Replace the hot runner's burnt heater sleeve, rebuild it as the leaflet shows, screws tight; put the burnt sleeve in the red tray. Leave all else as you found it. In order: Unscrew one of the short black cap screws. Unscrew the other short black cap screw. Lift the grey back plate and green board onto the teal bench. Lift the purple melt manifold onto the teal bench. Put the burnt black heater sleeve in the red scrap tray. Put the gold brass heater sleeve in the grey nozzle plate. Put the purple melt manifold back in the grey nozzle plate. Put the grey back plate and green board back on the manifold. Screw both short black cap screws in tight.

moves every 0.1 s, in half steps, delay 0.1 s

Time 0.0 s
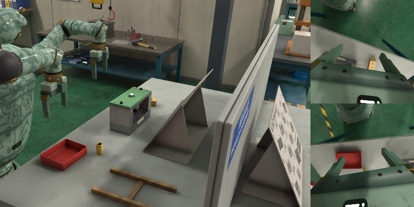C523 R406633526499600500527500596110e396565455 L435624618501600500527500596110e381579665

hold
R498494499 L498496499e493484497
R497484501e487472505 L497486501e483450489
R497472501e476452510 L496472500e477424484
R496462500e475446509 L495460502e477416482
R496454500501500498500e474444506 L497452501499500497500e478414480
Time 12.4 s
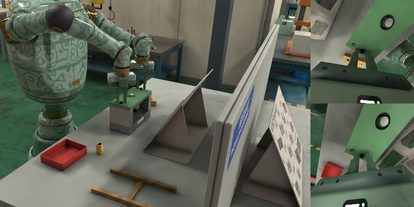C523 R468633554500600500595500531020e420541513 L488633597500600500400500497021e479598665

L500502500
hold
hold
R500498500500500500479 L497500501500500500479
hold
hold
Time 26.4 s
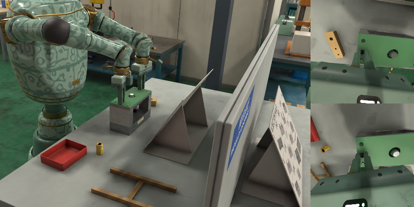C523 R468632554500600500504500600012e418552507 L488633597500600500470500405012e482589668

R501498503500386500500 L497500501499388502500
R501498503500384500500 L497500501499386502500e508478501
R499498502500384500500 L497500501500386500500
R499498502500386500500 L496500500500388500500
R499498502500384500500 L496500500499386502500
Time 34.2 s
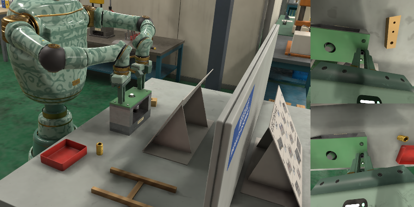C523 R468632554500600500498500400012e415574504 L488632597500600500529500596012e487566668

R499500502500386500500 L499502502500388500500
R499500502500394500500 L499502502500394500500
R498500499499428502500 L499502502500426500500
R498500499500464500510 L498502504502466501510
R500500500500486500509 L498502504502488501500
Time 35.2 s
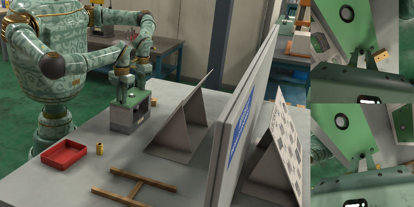C523 R468632554500600500573500431021e414578505 L488632597500600500449500586022e487562667

R500498500500612500500 L499500502500610500500
R500498500501614498500 L500500500500614500500
R499498502501614498500 L500498500500614500500e498534504
R499498502501614498500 L500498500500614500500
R499498502500612500500 L500500500500614500500
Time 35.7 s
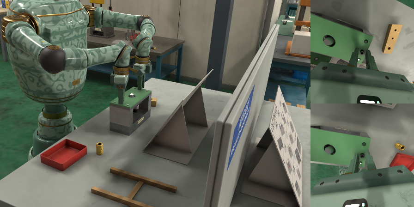C523 R468632554500600500476500403021e415571504 L488632597499600500550500587022e487570669

R500498500500612500500 L498500499500614500500
R500500500501614498500 L497500501498614499500
R498498499501614498500 L500498500499614497500
R497498501501612498500 L500500500501612498500
R499498502500614500500 L498500499500612500500
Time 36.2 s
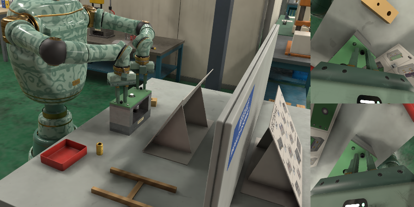C523 R468632554500600500403500476021e416564504 L488632597500600500600500496022e486577669

R500500500502614501500 L498498499500614500500e492530499
R500498500503614499500 L499498502500614500500
R498498499501614498500 L500500500501614498500
R497500501500614500500 L498500499499614497500
R499500502502614501500 L498500499498614499500
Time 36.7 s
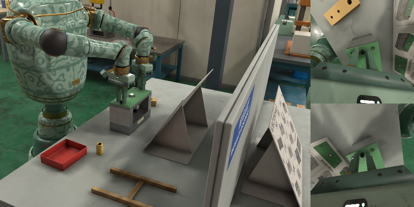C523 R468632554501600500434500575021e417556506 L488632597500600500542500409022e484584668

R500498500500612500500 L500500500500614500500e491530496
R500498500500614500500e507462514 L500498500501614498500
R498498499501614498500 L500498500501614498500
R499498502501614498500 L500498500500614500500
R499498502502614501500 L497500501500614500500e485530494
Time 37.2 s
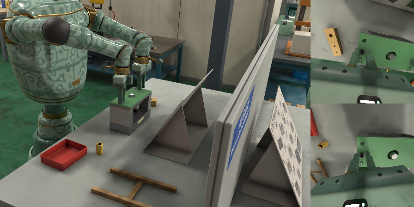C523 R468632554500600500536500593021e419547509 L488632597500600500439500421022e482591667

R500498500502614501500 L497500501498614499500
R498498499501606498479 L500500500498606499478
R497498501500570500500 L500500500501570498500
R499498502500532500500 L500498500501532498500
R499498502500510500500 L500498500500510500500
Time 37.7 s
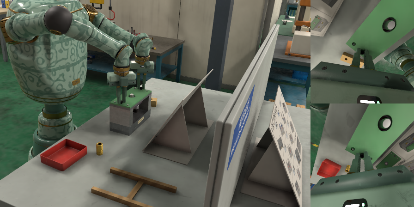C523 R468632554500600500595500533012e420541513 L488632597500600500400500495012e479597666

hold
hold
hold
hold
R501498503500450500500 L500498500500452500500e504494502
R499498502500402500500 L498498499500402500500
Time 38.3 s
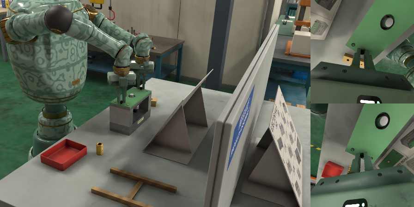C523 R468632554500600500589500545012e420542512 L488632597500600500402500482012e479596666

R499498502500386500500 L498500499500386500500
R501498503500384500500 L498500499500384500500
R501498503500384500500 L497500501500386500500e510476506
R501498503500384500500 L497500501500386500500
R499498502499382502500 L497500501499384502500
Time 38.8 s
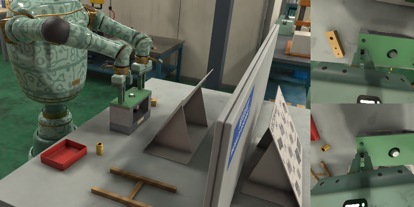C523 R468632554500600500502500600012e418551507 L488632597500600500471500404012e483588668

R499498502499384502500 L497500501499386502500
R499498502500384500500 L497500501500386500500e507478503
R499498502500384500500 L497500501500384500500
R499498502500384500500 L497500501500386500500
R499498502500384500500 L497500501499386502500
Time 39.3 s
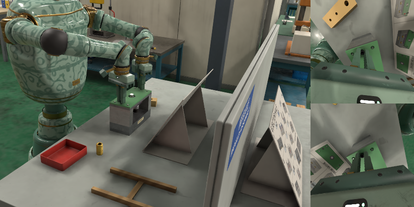C523 R468632554500600500411500546012e417560505 L488632597501600500572500431012e485581669

R499498502499384502500 L497500501499386502500
R499498502499384502500 L497500501502386501500e503480497
R499500502500384500500 L497500501502386501500
R499500502500384500500 L497500501500384500500
R499500502500384500500 L497500501499384502500
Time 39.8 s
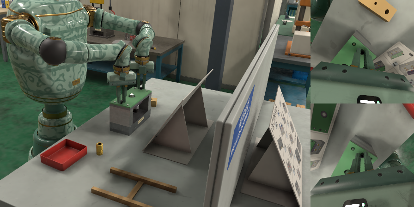C523 R468632554500600499419500442012e416567504 L488632597500600500594500534012e486573669

R499500502502386501500 L497502501499386502500
R499500502499384502500 L497502501500386500500
R499500502499384502500 L497502501500386500500
R499500502500384500500 L497502501500384500500e502480496
R499498502500386500500 L497502501500386500500
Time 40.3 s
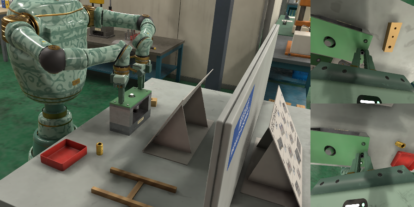C523 R468631554500600500526500403012e415575504 L488632596500600500501500600012e487566668

R499496502499394502500 L499498502500394500500
R500494500499406502500 L499496502500406500500
R500496500502436501500 L499494502500438500500
R497496501500468500500 L497494501500470500500
R498498499500488500500 L497498501500488500500
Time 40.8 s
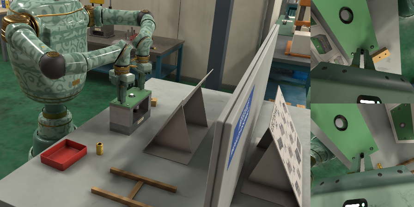C523 R468630554500600500577500436012e414579505 L488631596500600500445501583012e487560667

L499498502
hold
R497498501
hold
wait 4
R498498504
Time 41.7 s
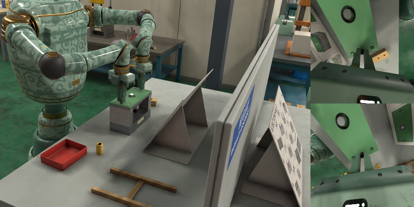C523 R468630554500600500578500437012e414579505 L488631596500600499443501582012e487560667

hold
hold
L497498501502500501500
hold
R498500499 L499500502
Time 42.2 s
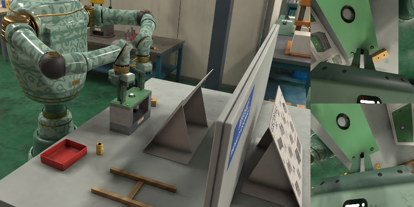C523 R468630554500600500578500437012e414579505 L488631597500600500443500582012e487560667

R498504499 L499504502
R497506501500500500510 L499506502500500500510
R499502502500500500509
R499500502500500500500
hold
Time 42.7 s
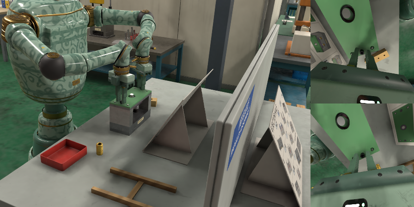C523 R468631554500600500578500437021e414579505 L488632597500600500443500582022e487561667

R498498499500518500540 L498498499500520500540
R498498499500550500540 L500498500500552500540
R498498499500576500540 L499498502500578500540
R498496499501590498540 L499496502500594500540
R498496499501596498540 L499496502500602500540
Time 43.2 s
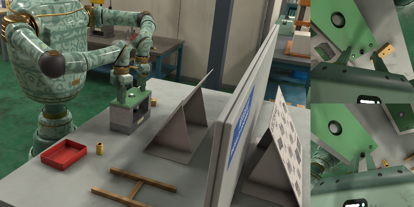C523 R468631554500600500544500410021e414576504 L488632597500600500484500599079e487564668

R498496499500598500540 L500496500500604500516
R498496499500600500540 L501496503500602500500e498530506
R500496500500600500540 L501496503500602500500
R500496500500598500520 L501498503500602500500
R498496499501598498500 L502496501500602500500
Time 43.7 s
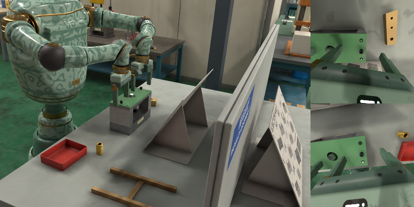C523 R467630554500600500453500412110e415569504 L488631597500600500574500567110e487571669

R498496499501600498500 L499496502500602500500
R499496497500598500500 L499496502500602500500
R498496499500598500500 L499498502500596500500
R498496499500600500500 L500498500498586499500
R498496499500594500500 L500498500498560499500
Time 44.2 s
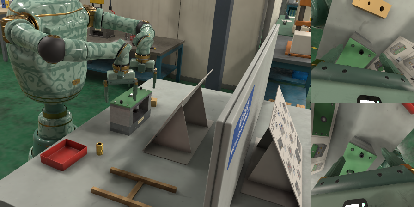C523 R467630553500600500401500488110e415562504 L489630598500600500598500479110e486576670

R498496499500580500500 L499498502501526498500
R500506504500556500500 L497508497
R504524510500526500500 L496524490500500500500
R504534512 L494532489e494530489
R504530510 L494528489
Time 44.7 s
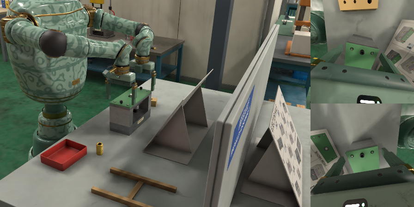C523 R468633554500600500409500540110e418561506 L488634596500600500592500460110e485581668

R503518508 L495520491
R498506504
R497502501501500498470 L497502501500500500470
hold
hold
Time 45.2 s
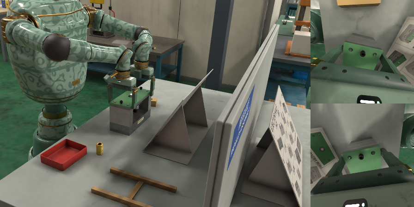C523 R468637555500600500408500540100e418563506 L488637595500600500592500460100e484583667

hold
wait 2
R499490502 L500490500
R499482502 L499480502
R499478502 L499478502
R497480501 L498478499
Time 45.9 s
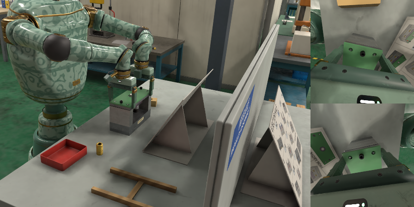C523 R468635556500600500408500540100e418562506 L488636595500600500592500460100e485581667

R497488501 L498486499
R497488501 L498488499
R497484501 L497484501
R497478501 L497478501
R497476501 L497476501
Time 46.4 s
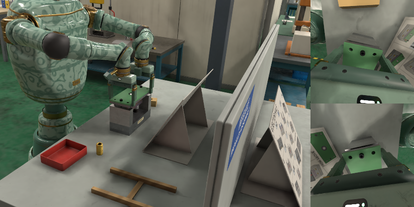C523 R468633555500600500408500540100e418561506 L488633595500600500592500460100e485580667

R499472502 L499476502
L499478502
hold
hold
hold
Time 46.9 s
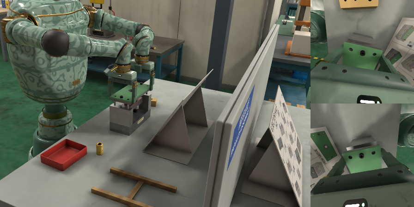C523 R469630556500600500408500540100e418559506 L488631595500600501592500460100e486578667

R497492501
hold
L495490502
hold
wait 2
R493476501 L492474503
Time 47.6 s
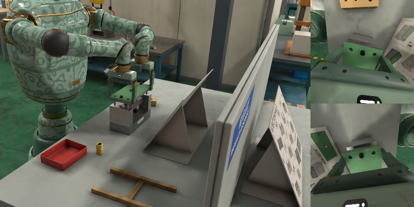C523 R469630556500600500408500540100e418559506 L488630595500600501592500461100e486578667

R486460503 L485456505
R466454508e488462493 L466454509
R446460514e483466489 L445460516
R436470519e478470484 L433468520
R431480519e478476484 L429478520
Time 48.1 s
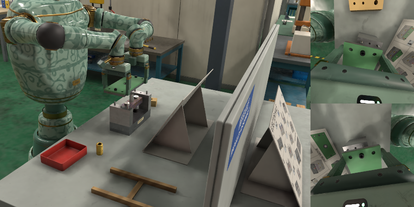C523 R458621559501600500408501539100e414552503 L477622598500600500592500461100e487570669

R429492518e480484485 L429490520
R429504518e484494487 L429504520
R437520517e489508489 L437520517
R446538514e498520495 L444536515
R459552511e502532496 L458550513
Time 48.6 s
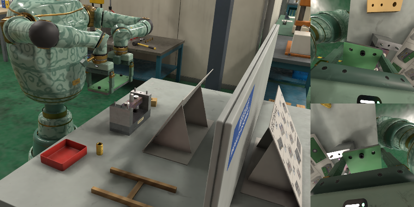C523 R441626563501600500408501539100e410553500 L460626603500600500592500461100e487573670

R471560507e507542503 L471558507
R483564504e504546500 L481562505
R488566502e505550504 L486564503
R491566501e504550506 L491564501
R493566501e505546509 L493564501497502501500
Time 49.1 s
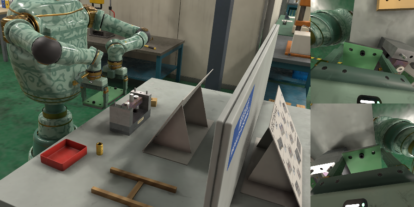C523 R437646564500600500408500539100e411567500 L456646604500600500592500461100e483588670

R497564501e504544510 L496562500
R497562501e504544512 L496562500
R497554501e502540512 L496554500500500500500
R497546501500500500500e499534508 L496546500
R498534499e501524509 L496534498
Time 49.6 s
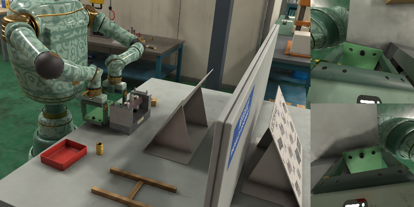C523 R436664564500600501408500539100e411580502 L455664604500600500592500461100e478600672

R497520501e501514507 L498522499
R497506501e502506505 L498506499
Re503500503
L498494499
hold
R499502502500500500510 L498502499500502500510
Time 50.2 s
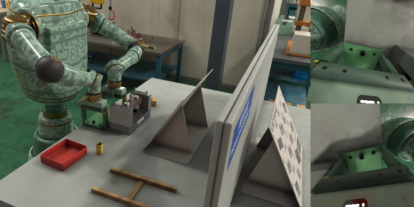C523 R436667564500600500408500539100e411582503 L455668604500600500592500461100e476602672

hold
R498500499
hold
R498496499 L499496502
R499474502 L499476502
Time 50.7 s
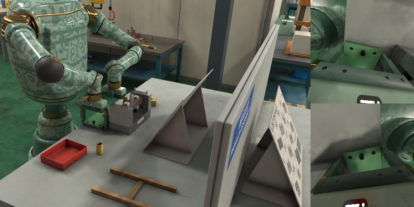C523 R436667564500600500408500539110e411582503 L455668604500600500592500461110e476602672

R499448502500502500460 L500454500500500500460
R502422501503502499460 L500428500499500502460
R504404502505500498467 L502408501497500503473
R506394502505500498500 L503400499495500502500
R510390502505500498500 L506398496495500502500e523438501
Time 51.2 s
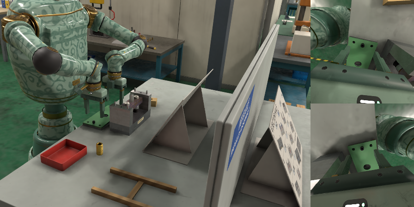C523 R437648564502600503408500540062e410567499 L455650604499600497592500461062e482589673

R522394500505500498500 L517402490497500503500e519440497
R537402500506500500500 L531410483497500503500e516442498
R557432498506500500500 L554434470495500502500e509460495
R574464499505500498500 L572462458495500502500e504484491
R590498499505500498500 L583488452494500504500
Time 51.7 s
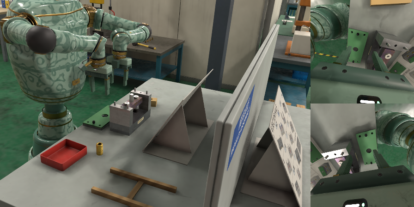C523 R450624564504600508408500540062e410555499 L467627597497600492592500461062e486578671

R595526496505500498500 L583510452495500502500
R588538498505500498500 L570526458495500502500
R570540499503500497500 L553534468496500500500
R546536500 L531534483496500498500
R524530499502502496500 L509530493496500498500
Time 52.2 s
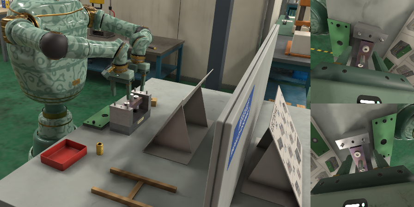C523 R470633564504599512408499539062e418563506 L484633587494599488592501460062e484583666

R509516499 L500518500
hold
R500500500
hold
hold
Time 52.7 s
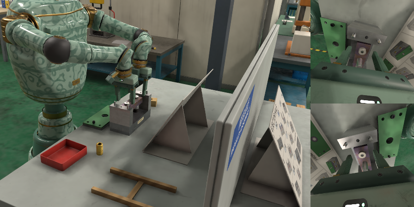C523 R472635564506599513408500540062e418565507 L484636587494599487592500460062e484585666

hold
hold
hold
L501500498
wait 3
R500514500 L500514500
R500528500500498500500 L502528501
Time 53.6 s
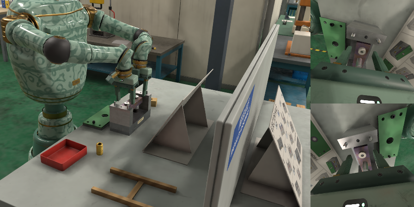C523 R472636564506599513408500540062e418566507 L484636587495599487592500460062e483586666

R498534499 L502534501
R498532499 L500532500
R498526499 L498526499
R500518500 L500518500
R500510500 L499510502
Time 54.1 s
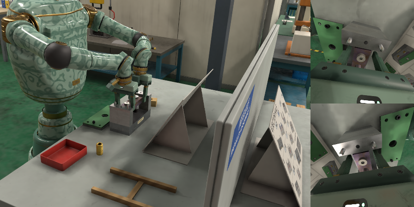C523 R472644563505599513408500540062e418571507 L484645587494599487592500460062e482591666

R500504500500500500461 L497504501500500500461
hold
hold
hold
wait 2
R497490501 L500490500
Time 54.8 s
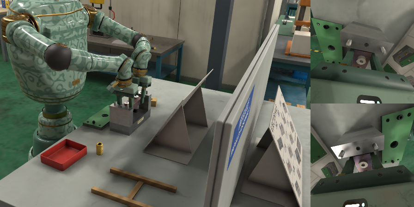C523 R472645563505599513408500540044e419572508 L484646587494599487592500460044e481591666

R497482501 L500482500
R500478500 L502478501
R497480501 L500480500
R497486501 L499486502
hold
